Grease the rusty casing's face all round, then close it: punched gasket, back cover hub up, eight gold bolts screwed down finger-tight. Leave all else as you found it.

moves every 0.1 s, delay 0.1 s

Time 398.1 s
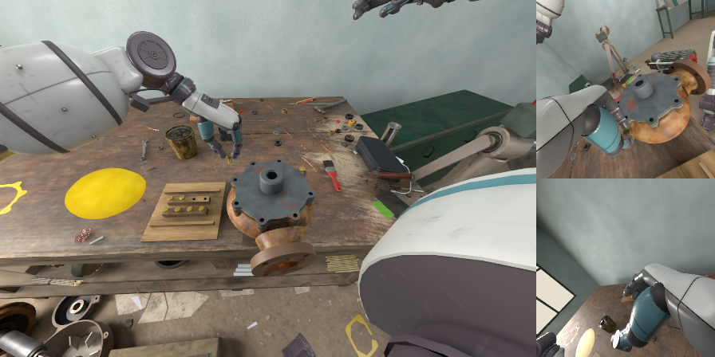C548 R572512419412538471469502595084t521506653i530610655m506610655e621453306 L476581354505600499400505496002t521458653i524426654m509444579e381539269 E462548

L554489507e527491527
L553491507e528492526
L550492506e528492524
L543495505e524494520
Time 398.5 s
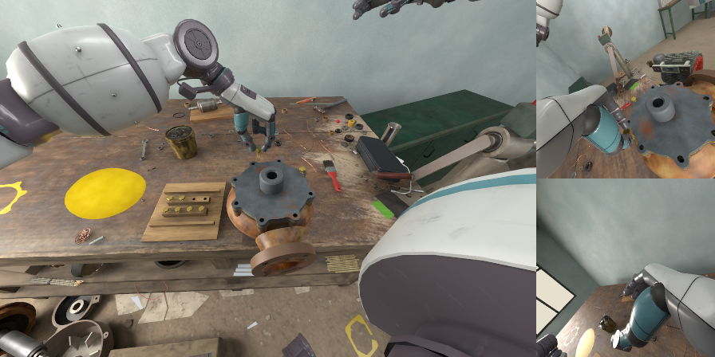C548 R572512419412538471469502595084t521506653i530610655m506610655e621453306 L498577357505600499400504496002t521458653i524426654m509444579e393535280 E462548

L534500504
L523507504
L511513502
L503515500t503488497
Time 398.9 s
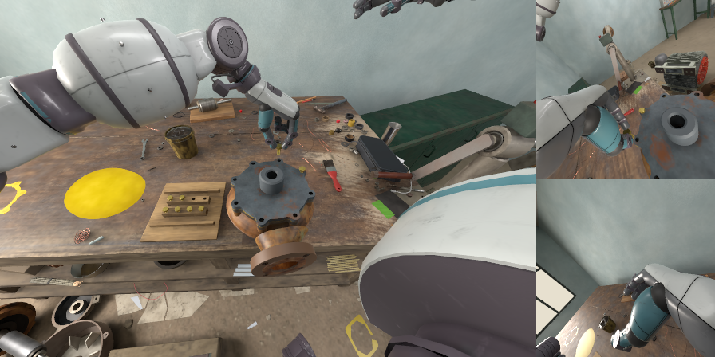C548 R572511419412538471469502595084t521506653i530610655m506610655e621453306 L508578358505600499400505496002t521458653i524426654m509444579e399535285 E462548

hold
hold
hold
hold
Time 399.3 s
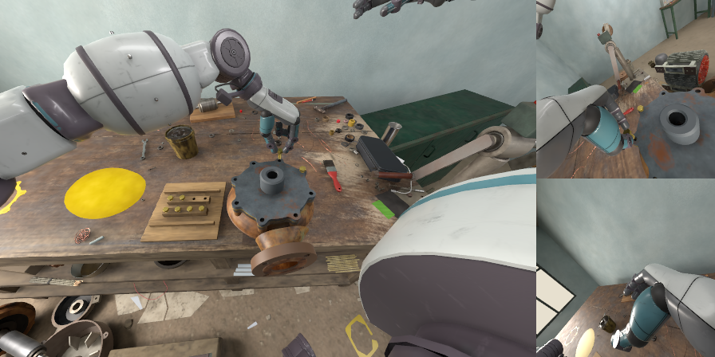C548 R572511419412538471469502595084t521506653i530610655m506610655e621453306 L508580358505600500400505496002t522458653i524426654m509444579e399536285 E462548

hold
hold
L500504500501500500500
L500507499
L500509499
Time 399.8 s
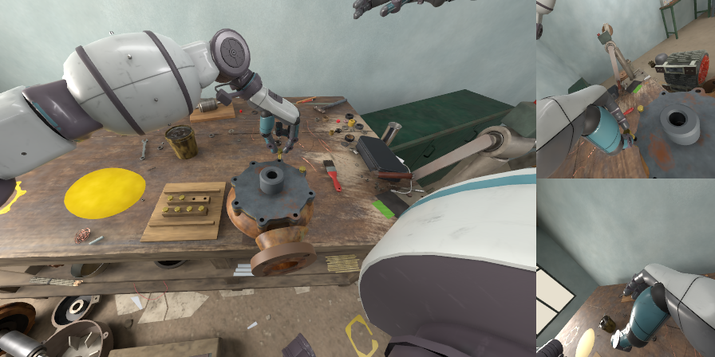C548 R572511419412538471469502595084t521506653i530610655m506610655e621453306 L508581358505600500400505496002t522458653i524426654m509444579e399537285 E462548

L500508500
L500505500e500498500
Le500496500
hold
